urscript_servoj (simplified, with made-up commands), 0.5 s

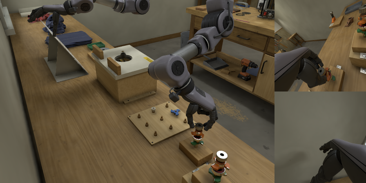R joints 19 -10 93 138 46 -136, 680 -173 1189, 58 -12 -80, 66 -50 56, 96, tips 15 -12 123, 26 105 124, 5 106 125, -16 106 122, -40 102 103. L joints 12 20 66 -6 -106 134, 352 527 976, 1 0 -100, 81 -59 0, 28, tips 15 -25 125, 22 -69 126, 5 -69 126, -11 -40 66, -27 -38 59. Torso joints 716. Base. Camera 795 921 1463, -40 -75 -53, -87 49 -3
right: servoj([0.3311, -0.1672, 1.6237, 2.4032, 0.8051, -2.3704])
right: rq_move(0)
right: set_thumb([0.015, -0.012, 0.123])
right: set_index([0.026, 0.105, 0.124])
right: set_middle([0.005, 0.106, 0.125])
right: set_ring([-0.016, 0.106, 0.122])
right: set_little([-0.040, 0.102, 0.103])
left: servoj([0.2042, 0.3570, 1.1574, -0.0984, -1.8446, 2.3431])
left: rq_move(179)
left: set_thumb([0.015, -0.025, 0.125])
left: set_index([0.022, -0.069, 0.126])
left: set_middle([0.005, -0.069, 0.126])
left: set_ring([-0.011, -0.040, 0.066])
left: set_little([-0.027, -0.038, 0.059])
set_torso([0.716])
set_base([0.000, 0.000, 0.0000])

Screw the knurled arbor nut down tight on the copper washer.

left: servoj([0.1795, 0.3536, 1.1876, -0.1294, -1.8198, 2.2732])
left: rq_move(240)
left: set_thumb([0.015, -0.034, 0.123])
left: set_index([0.022, -0.059, 0.125])
left: set_middle([0.005, -0.061, 0.124])
left: set_little([-0.027, -0.037, 0.059])
